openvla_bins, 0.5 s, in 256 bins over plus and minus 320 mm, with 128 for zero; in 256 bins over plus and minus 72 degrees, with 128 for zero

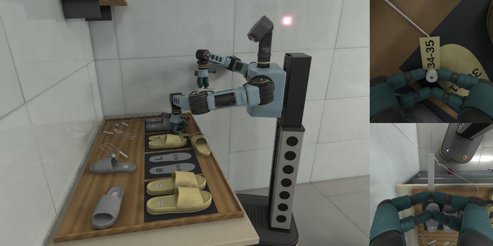R 117 -221 1607, 3 93 37, 14 36 -92, 0, tips 19 -9 110, 19 8 109, -19 7 108, -19 -6 108. L -43 67 1467, 3 93 37, -59 31 -74, 17, tips 19 16 109, 19 -17 109, -19 -7 108, -19 7 108. Base. Camera 599, -3 -93 -37

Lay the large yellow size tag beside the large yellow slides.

128 117 124 128 128 128 0 128 128 128 128 128 128 128 128 128 128 128 128 128 114 122 128 128 128 4 128 128 128 128 129 127 128 129 128 128 128 128 128 128 128
